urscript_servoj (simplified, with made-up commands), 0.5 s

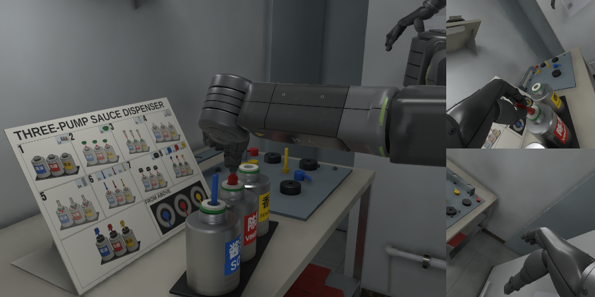R joints -55 145 54 48 138 -65 -31, 628 -316 372, 0 0 -100, 83 56 0, 96, tips 15 -12 123, 21 106 124, 4 106 125, -13 107 122, -28 104 102. L joints 97 147 -98 115 141 -55 -72, 163 520 196, 41 -15 -90, -85 30 -43, 0, tips 15 -39 125, 24 -56 126, 6 -51 126, -10 -42 58, -22 -41 52. Torso joints 331. Base. Camera -482 796 421, 89 -36 -27, -37 -93 0
right: servoj([-0.9683, 2.5239, 0.9461, 0.8319, 2.4044, -1.1377, -0.5464])
right: rq_move(0)
right: set_thumb([0.015, -0.012, 0.123])
right: set_index([0.021, 0.106, 0.124])
right: set_middle([0.004, 0.106, 0.125])
right: set_ring([-0.013, 0.107, 0.122])
right: set_little([-0.028, 0.104, 0.102])
left: servoj([1.6949, 2.5583, -1.7129, 2.0010, 2.4618, -0.9631, -1.2535])
left: rq_move(255)
left: set_thumb([0.015, -0.039, 0.125])
left: set_index([0.024, -0.056, 0.126])
left: set_middle([0.006, -0.051, 0.126])
left: set_ring([-0.010, -0.042, 0.058])
left: set_little([-0.022, -0.041, 0.052])
set_torso([0.331])
set_base([0.000, 0.000, 0.0000])

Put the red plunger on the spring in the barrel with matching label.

left: servoj([1.3764, 2.4383, -1.5362, 2.0771, 2.3413, -0.8596, -1.0196])
left: rq_move(254)
left: set_thumb([0.015, -0.047, 0.122])
left: set_index([0.022, -0.049, 0.123])
left: set_middle([0.006, -0.049, 0.124])
left: set_ring([-0.011, -0.042, 0.058])
left: set_little([-0.021, -0.041, 0.053])
set_base([0.000, 0.000, 0.0002])
